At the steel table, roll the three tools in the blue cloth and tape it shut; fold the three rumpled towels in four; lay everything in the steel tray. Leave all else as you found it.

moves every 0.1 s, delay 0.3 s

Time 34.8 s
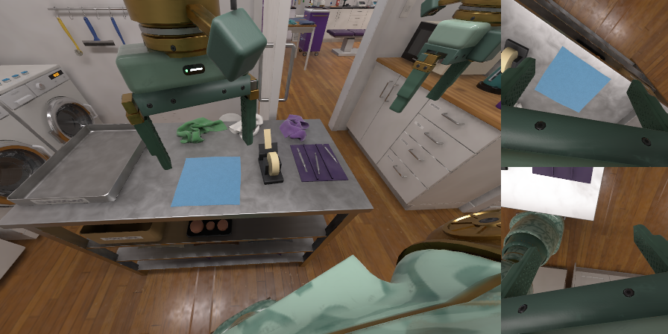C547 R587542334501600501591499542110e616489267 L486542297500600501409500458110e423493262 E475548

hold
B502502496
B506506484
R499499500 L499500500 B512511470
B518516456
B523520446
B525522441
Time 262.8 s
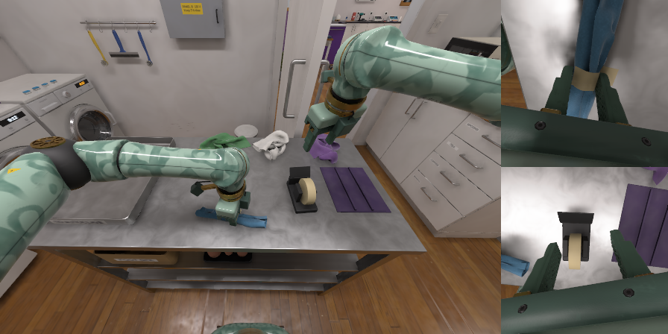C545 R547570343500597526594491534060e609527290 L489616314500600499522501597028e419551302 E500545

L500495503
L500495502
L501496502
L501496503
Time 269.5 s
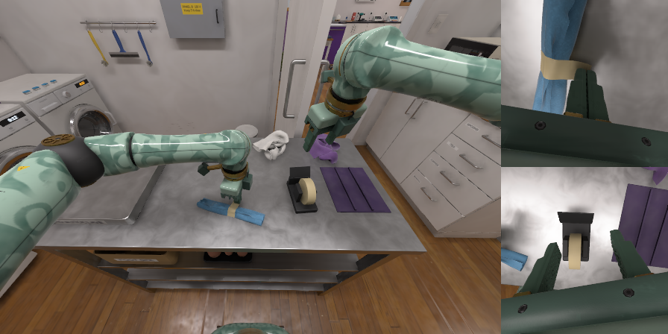C545 R547570343500597526594491534060e609527290 L490615328500600500527500596000e423551304 E500545

L500503499
L500503499
L500503499
L500503499
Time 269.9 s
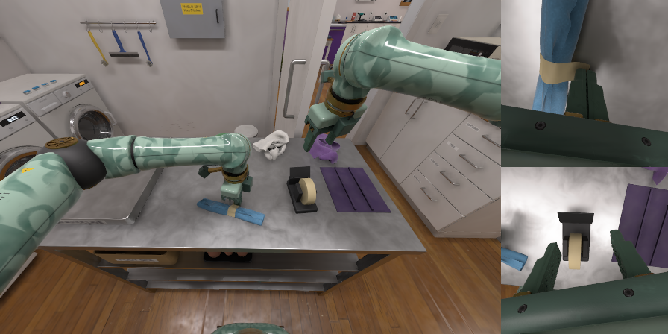C545 R547570343500597526594491534060e609527290 L490617327500600500527500596000e423552303 E500545

L500502499
L500502500
L500500500
hold
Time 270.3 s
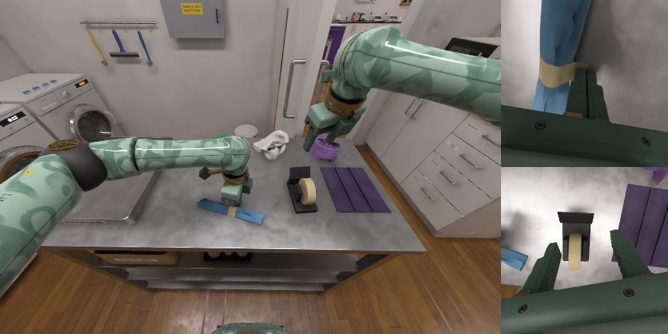C545 R547570343500597526594491534060e609527290 L490618327500600500527500596000e423553303 E500545

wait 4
R498501498499498500500 L499498500
R496502496499496499500 L499496500500500500507
R493504494498493498500 L499493500
R490506491497490498497 L498491499500500500504
R487508488495488498500 L497489499
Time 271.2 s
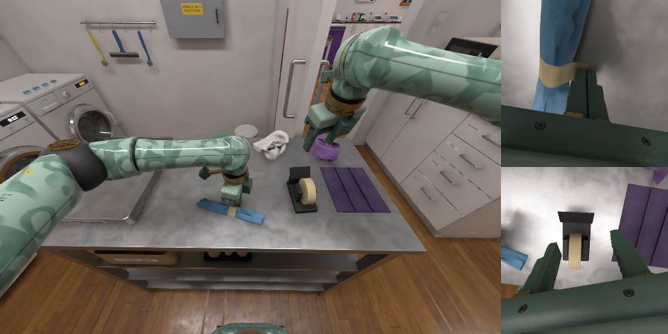C545 R547571342499597525593491535060e608527291 L490618327500600500527500596000e423553303 E500545

R486509486495486497500 L497487500500499500504
R484510486495485497500 L496487500
R483512486495486498497 L494489499500500500506
R481514485496486498500 L490492499
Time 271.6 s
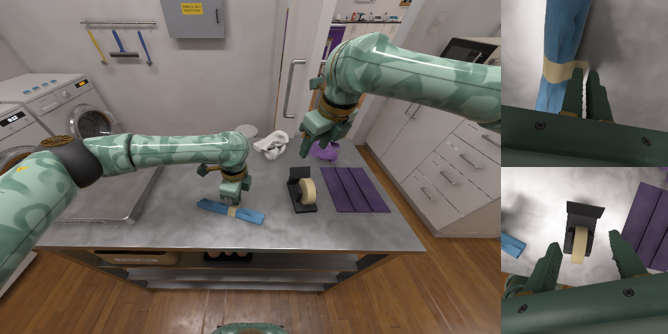C545 R543573339499598520587491548057e606528292 L489615327500600500527500596006e422551303 E500545

R480516484496486498500 L486494499500500500506
R479518484497487499500 L484496499
R478519483497488499500 L483497499500500500506
R477518484497488499500 L482498498
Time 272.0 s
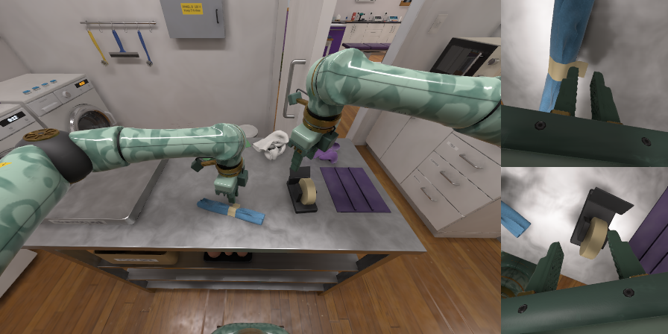C545 R535579333499599513574491567054e601530296 L486610327500600500526500597016e419548303 E500545

R477519484497487500496 L482498498500500501506
R477519483497487500500 L482498498
R478519483497487499495 L482497499500500500506
R478519484497488499500 L482497499
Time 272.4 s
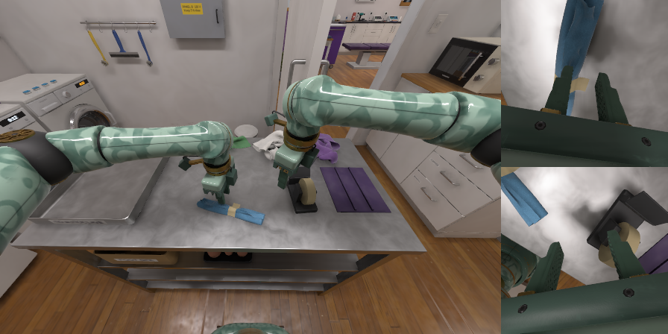C545 R525587326500600508559494580054e595535300 L479609327500600500526500596028e412547301 E500545

R478519485497489500500 L483499498500500500504
R482519486497490500500e483519504 L486500498
R486519489498492500500 L489502498
R490520492499494500500 L493505498
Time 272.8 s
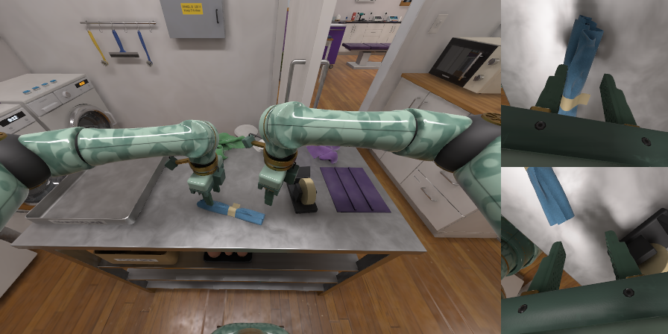C545 R515596319500600503542497591049e587541303 L471608326500600500526500596040e405546298 E500545

R494520495500497500500 L496507499
R496518497500499500500 L498507499
R498515498500499500500 L499506499
R499511498 L500504499
